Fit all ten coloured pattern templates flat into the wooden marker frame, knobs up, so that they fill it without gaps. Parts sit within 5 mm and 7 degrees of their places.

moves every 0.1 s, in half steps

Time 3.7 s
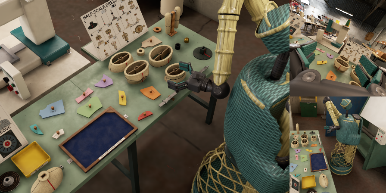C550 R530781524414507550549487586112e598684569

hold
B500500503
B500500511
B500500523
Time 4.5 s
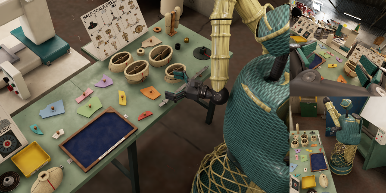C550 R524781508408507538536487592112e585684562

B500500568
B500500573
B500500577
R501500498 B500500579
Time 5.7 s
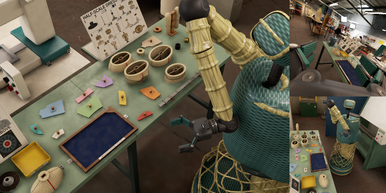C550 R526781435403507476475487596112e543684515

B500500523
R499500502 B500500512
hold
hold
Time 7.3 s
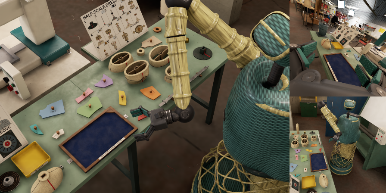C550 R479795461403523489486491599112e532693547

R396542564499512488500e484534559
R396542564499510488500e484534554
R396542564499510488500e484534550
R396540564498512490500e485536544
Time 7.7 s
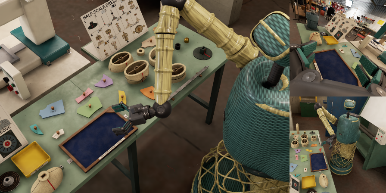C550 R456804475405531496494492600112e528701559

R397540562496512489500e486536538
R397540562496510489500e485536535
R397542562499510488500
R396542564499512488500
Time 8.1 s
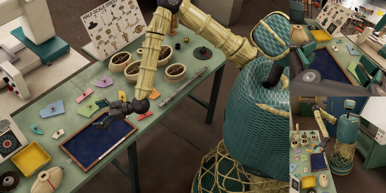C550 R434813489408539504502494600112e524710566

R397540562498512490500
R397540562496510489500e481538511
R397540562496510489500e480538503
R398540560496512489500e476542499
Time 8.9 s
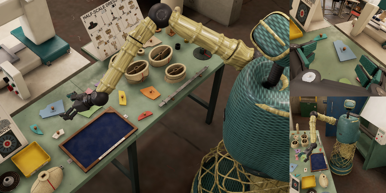C550 R389831517417553516518498598112e514729567

R398540560496512489500
R405536555497510492500
R417530550496510494500
R440520535496506496500
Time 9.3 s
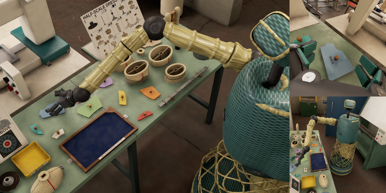C550 R369838529422559521526500597112e507742562

R463512520499504497500
R483502507500502500500
hold
hold
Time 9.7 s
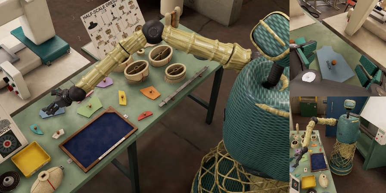C550 R366839531422559521527500596112e506747560

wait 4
R501498498
hold
hold
hold
R501516498497500501460
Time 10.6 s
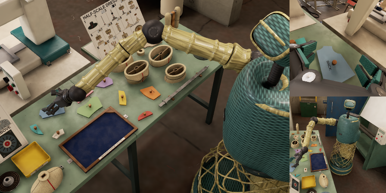C550 R366839531422559521526500596112e506747560

R502530496497502501460
R503526499499502502460
R501512498500500500460
R503502499500500500460
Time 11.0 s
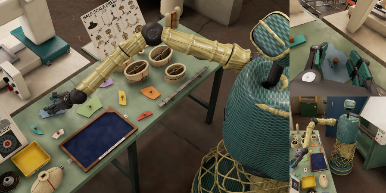C550 R366844530422559521527501596056e505750560

R501500498500500500460
R500500500500500500468
hold
hold
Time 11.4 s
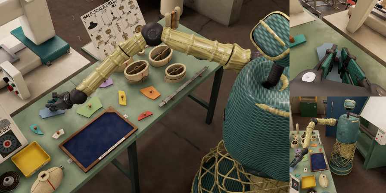C550 R366844530422559521527501596013e505750560

hold
R512488495500498500500
R529474488500496500500
R555452481500492500500e526432524
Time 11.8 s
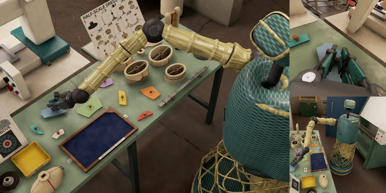C550 R370840529422559520525501597013e506746562

R575438471500488500500
R592444464500486500500
R600464461500486500500
R604484458500484500500
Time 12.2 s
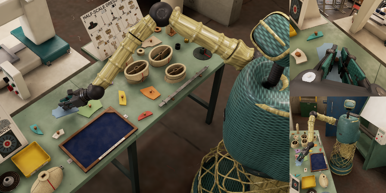C550 R391830520419558511515501599013e515730570

R604494458499484497500
R606498459499484497500
R606500459500484500500e528474534
R604500458500484500500
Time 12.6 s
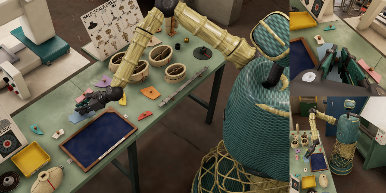C550 R414830512419558502503501600013e521723579

R604500458501486498500
R607500458500486500500
R607500458500484500500
R607506458498484499500e514492521
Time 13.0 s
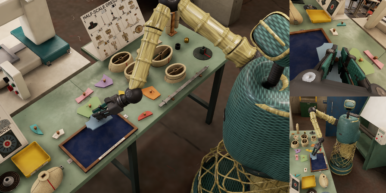C550 R437830502419558493492501600013e526720586

R603514460498484499500e510496516
R597526459500486500500e499512511
R588534464501486498500e492522507
R563530473501490498500e491520504
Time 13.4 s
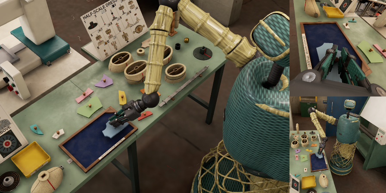C550 R457836495420559485482501598013e527722588

R539520484500494500500e492516503
R517510493
R505502498
hold
hold
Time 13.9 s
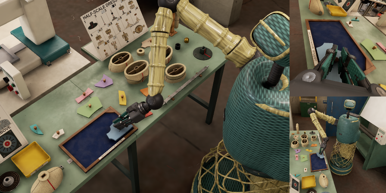C550 R461838493421559483480501598013e526724589

R501502498
R501504498
R501508498
R501510498501500498500
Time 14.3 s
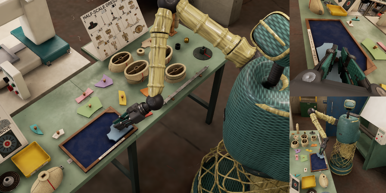C550 R461839493421559483480501598013e525725588

R500512500
R502510501
R504510500
R507506499
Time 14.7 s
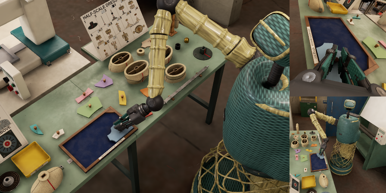C550 R461841493421559484480501598013e524726588

R507506499
R503508499
R501510498
hold
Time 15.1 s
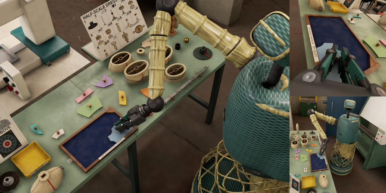C550 R462843493421559484480501598013e523728588

hold
R503500499500500500540
R503498499500500500540
R500496500500500500540
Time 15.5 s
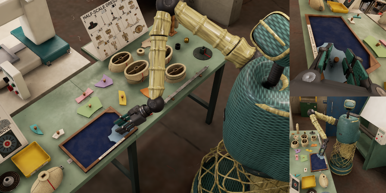C550 R462843493421559484480500598052e523728588

R500496500500500500540
R500494500500500500540
R500486500500500500540
R502472501498502499518
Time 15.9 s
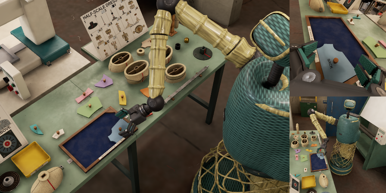C550 R462841493421559484480501598111e524727588

R509450509498508499500e525454499
R521436520501516498500
R545444536502530496500
R564462555501546494500
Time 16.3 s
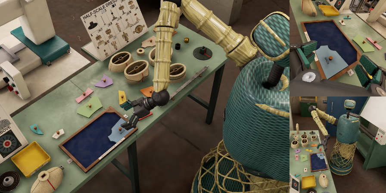C550 R469829499421561497497501600111e530716588

R576484567499556493500e512466481
R584498569499560493500
R583510567499558493500
R575522560499554493500
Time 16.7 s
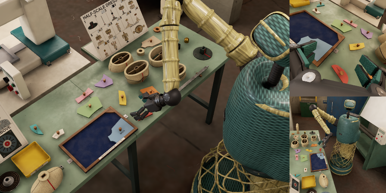C550 R487829513429565528538503592111e532712586

R553540545501540494500
R534552526502524496500
R517546511501512498500
R505528503
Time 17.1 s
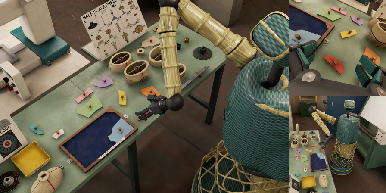C550 R493838519436566538552502585111e526718584

R500512500
R500504500
hold
hold
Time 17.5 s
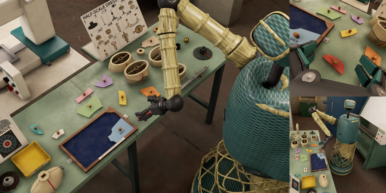C550 R493839519436566539552501585111e525719583

R502518501500500500460
R501532503502502501460
R501528503502502501460
R500512500500500500460
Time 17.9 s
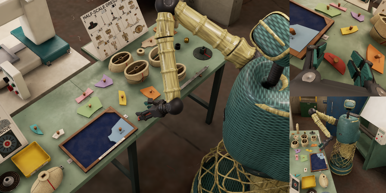C550 R493844519436566540553501585065e522723582

R503504499500500500460
R502502501500500500460
R500500500500500500460
R500498500500500500479
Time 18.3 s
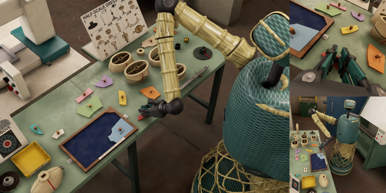C550 R493845519436566540553501585013e522724582

hold
hold
R490490488500498500500e502486492
R479474476500496500500
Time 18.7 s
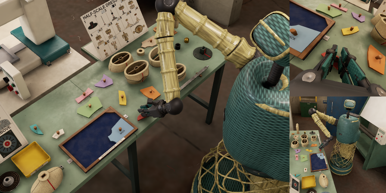C550 R492843518436566539552501585013e522723581

R459454452500492500500
R439442434500490500500
R427450418500488500500
R421466413499486502500
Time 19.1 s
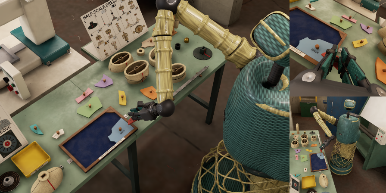C550 R478833503433566534546501589013e523716574

R420484410497486501500
R420494410497486501500
R420498410499486502500
R421502408499484502500
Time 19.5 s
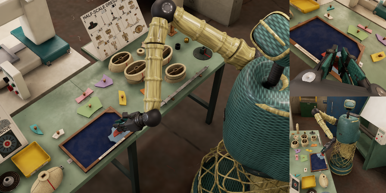C550 R460831483430566527537501593013e517719562

R426516416499486502500e473526439
R434528426499488502500
R454536445499490502500
R472534466
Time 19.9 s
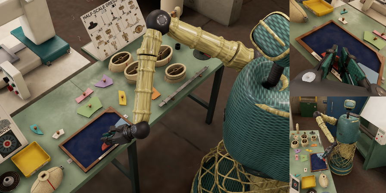C550 R448837469428566522530501595013e511725549

R488520487500496500500
hold
R502502501
hold
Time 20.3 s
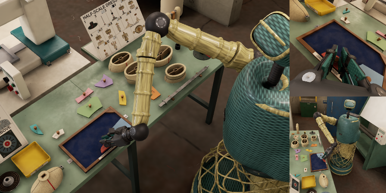C550 R447838468428566521529501596013e510728548

hold
hold
hold
R502502501
hold
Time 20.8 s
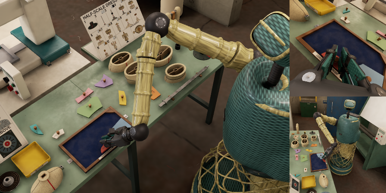C550 R447839469428566521529501596013e510728548

hold
R500498500
hold
R498500499
R494500499
R494502499
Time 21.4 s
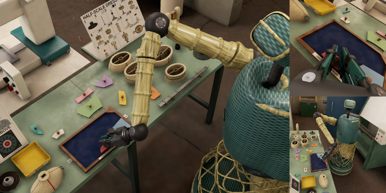C550 R446839469428566521529501596013e510728548

R498504499
R500508500
R500510500
R500510500
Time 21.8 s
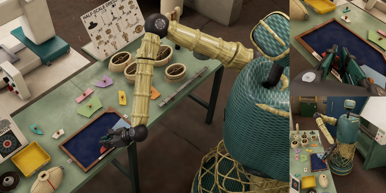C550 R446841469428566521529501596013e509729547

R500510500
R502508501
R506504501
R510502503
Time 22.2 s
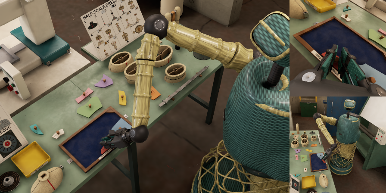C550 R446842469428566521529501596013e509730547

R510500503
R505504503
R502508501
R501510498
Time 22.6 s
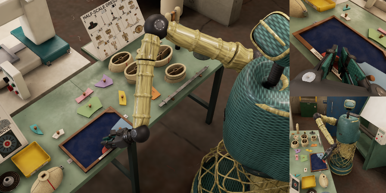C550 R447843469427566521529501596013e509731548

R500500500
hold
R500500500
hold
hold
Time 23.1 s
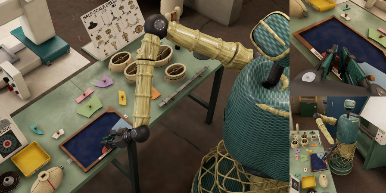C550 R447843469428566521529501596013e509731548

hold
R501498498500500500540
R501498498500500500540
R500496500500500500540
R500494500500500500540
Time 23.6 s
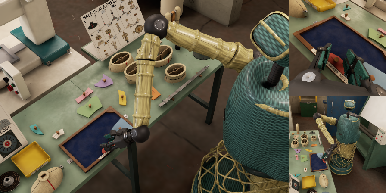C550 R448843469428566521529501596054e509730548

R500488500500500500540
R497482501500500500540
R487470504500500500521
R469460509
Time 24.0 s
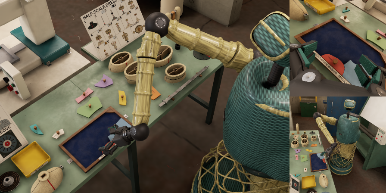C550 R446839470428566521529501596111e510728549

R439466519501502503500
R414478528501506503500
R396492533501506503500
R386498534501506503500
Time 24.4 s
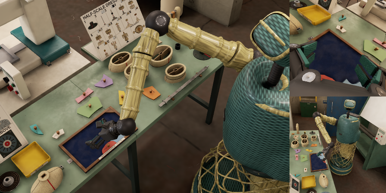C550 R429833475427565524532501595111e510729551

R384500535501506503500
R384500535502506505500
R384502535502506505500
R384504535
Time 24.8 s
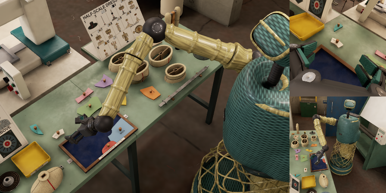C550 R403833483427563528537501593111e507737549

R392516533501504503500
R405528528500506504500
R432534519
R459532511
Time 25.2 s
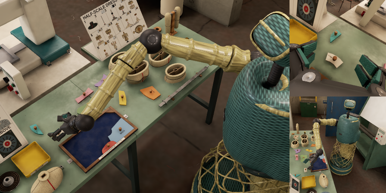C550 R383838489428562531540501592111e502750544

R482520504501500503500
hold
hold
hold
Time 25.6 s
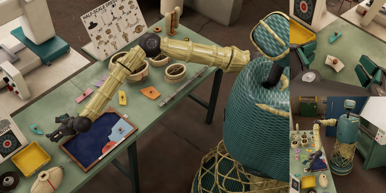C550 R380841490427561531540501592111e502753543

R502510501499500502460e499498493
R502520501499502502460e498504490
R501518498500502500460e497510492
R501508498500500500460e498508499
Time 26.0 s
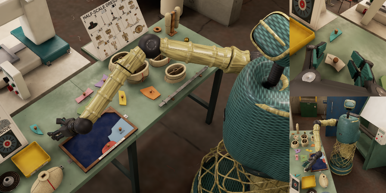C550 R380844490427561532541502591068e501753542

R501500498500500500460
R501498498500500500460
R501500498500500500469
hold
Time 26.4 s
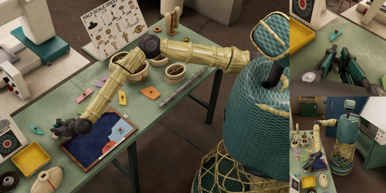C550 R381844490427561532541502591014e501754542

hold
hold
R513488497
R528474494
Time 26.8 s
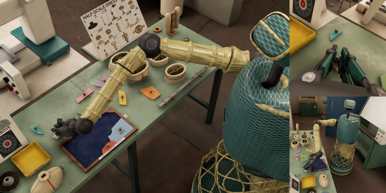C550 R382843489427561531541502591013e502753542

R553452489
R578440483500498500500
R593446480
R601466477501498498500
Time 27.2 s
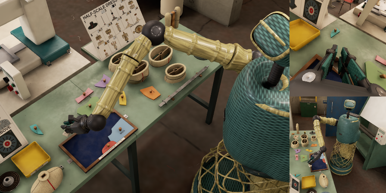C550 R400832485426560530539502592013e506739548

R604484476
R605494475501500498500
R607498475501500498500
R604504476501498498500e513466497
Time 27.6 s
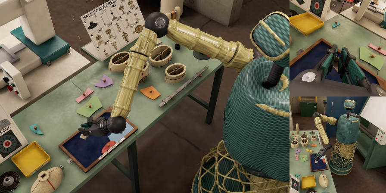C550 R423831480426560529538502593013e510730551

R598514480
R589528480
R564536485500500500500
R538534492
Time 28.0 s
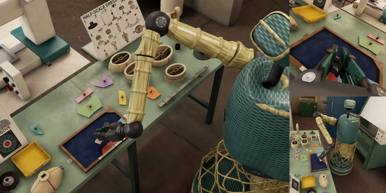C550 R440836476426560529537501593013e510727549

R518522496
hold
hold
hold
R500502500
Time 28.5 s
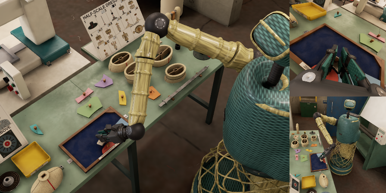C550 R441838476426561529537501593013e510729548

R502506501501498498500
R501510503
R499512502
R500512500
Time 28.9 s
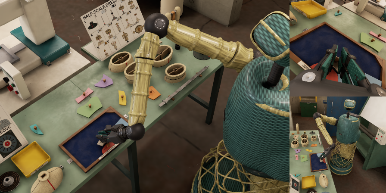C550 R441840476426561529536501593013e509730548

R501510498
R503508499
R505506498
R508506497
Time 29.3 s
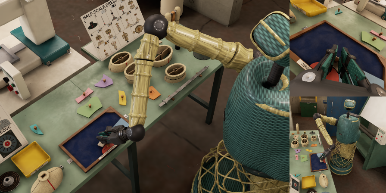C550 R442842476426561529536501593013e509731548

R505508498
R503510499
R500508500
R500500500
